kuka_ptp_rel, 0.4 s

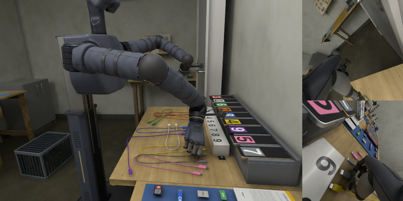R joints 84 18 -121 80 -102 93 -34, 512 -193 -1, -19 -2 -98, 12 -99 0, 0, tips 15 38 107, 19 51 108, 7 44 66, -10 42 59, -22 41 53. L joints 112 63 -130 111 -95 105 -28, 389 413 144, -18 -7 -98, 34 -94 0, 71, tips 15 12 123, 15 -104 124, 6 -43 74, -10 -40 67, -21 -39 60. Torso joints 705. Base. Camera 535 -877 432, -26 93 -28, 97 25 -5

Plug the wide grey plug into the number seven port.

R: PTP_REL {A1 1.87, A2 0.66, A3 0.73, A4 2.05, A5 0.98, A6 1.57, A7 0.28}
R: SET_thumb({thumb_x 0.1, thumb_y 2.1, thumb_z -1.1})
R: SET_index({index_x 1.4, index_y -1.9, index_z -2.0})
R: SET_middle({middle_x 0.0, middle_y 1.4, middle_z -2.1})
R: SET_ring({ring_x 0.1, ring_y 0.2, ring_z -2.3})
R: SET_little({little_x -0.3, little_y 1.0, little_z -1.2})
L: PTP_REL {A1 0.02, A2 0.04, A3 -0.01, A4 0.05, A5 -0.02, A6 0.01, A7 0.02}
L: GRIP(71.5)
